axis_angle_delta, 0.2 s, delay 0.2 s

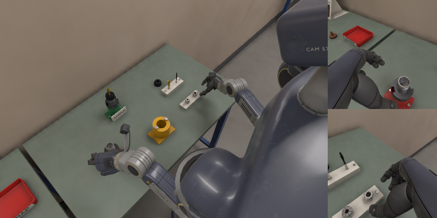R 433 -306 90, 48 30 -83, 52 -85 -1, 36, tips 15 10 125, 15 77 126, 6 44 75, -10 40 66, -22 39 60. L 448 251 179, 46 -30 -84, -54 -84 0, 83, tips 15 2 125, 24 -95 125, 6 -98 125, -10 -40 66, -22 -39 60. Base. Camera 56 350 962, 40 -40 -82, -72 -69 -1

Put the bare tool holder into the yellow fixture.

right position: 0.3 0.3 -0.6; rotation: -0.04 -0.70 -0.71 0.1; gripper: 2.4; thumb: 0.0 1.0 -0.1; index: 0.0 -1.1 -0.1; middle: 0.0 0.0 -0.2; ring: 0.0 0.1 -0.2; little: 0.1 0.1 -0.2
left position: 0.2 -0.2 -0.5; rotation: -0.34 -0.80 0.50 0.1; gripper: 8.4; thumb: 0.0 0.1 0.0; index: 0.0 -0.2 0.0; middle: 0.0 0.1 0.0; ring: -0.1 0.0 0.0; little: 0.0 0.0 0.0
base: 0.0 0.0 0.0
